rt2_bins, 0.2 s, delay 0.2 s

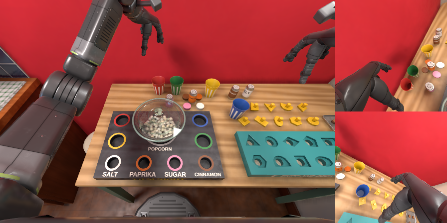R 456 -405 1204, -1 0 -100, 98 -18 -1, 96, tips 15 -12 123, 24 104 125, 6 106 125, -10 40 66, -21 39 60. L 626 57 1189, -1 0 -100, -86 50 1, 96, tips 15 11 123, 24 -105 125, 6 -105 125, -10 -40 66, -21 -39 60. Base. Head 0 52. Camera 74 -4 1472, 62 0 -79, 0 -100 0

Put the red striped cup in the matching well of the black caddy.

0 127 128 128 128 128 128 0 128 128 128 128 128 128 128 128 128 128 128 128 128 128 128 127 128 128 128 128 128 0 128 128 128 128 128 128 128 128 128 128 128 128 128 128 128 131 128 128 128 128
